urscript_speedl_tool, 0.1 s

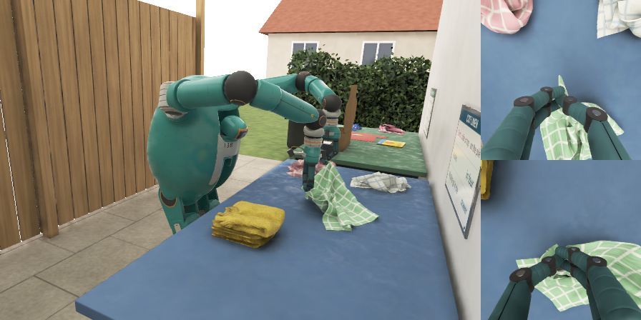R 253 372 1069, 0 100 0, 9 0 100, 0, tips 0 -3 144, 12 0 145, -12 4 147. L 373 336 1312, 2 100 1, 89 -1 -46, 0, tips 0 0 144, 12 -2 146, -12 -5 147. Base. Camera 1290, 1 26 97, 100 -4 0

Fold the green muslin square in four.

speedl(in_tool([-0.007, -0.024, -0.077, 0.00, 0.00, 0.05]), a=5) # right
rq_move(255) # right
set_thumb([0.000, 0.000, 0.000]) # right
set_index([0.000, 0.000, 0.000]) # right
set_middle([0.000, 0.000, 0.000]) # right
speedl(in_tool([-0.014, 0.021, -0.056, 0.00, 0.00, 0.00]), a=5) # left
rq_move(255) # left
set_thumb([0.000, 0.000, 0.000]) # left
set_index([0.000, 0.000, 0.000]) # left
set_middle([0.000, 0.000, 0.000]) # left
set_base([0.000, 0.000, 0.00])
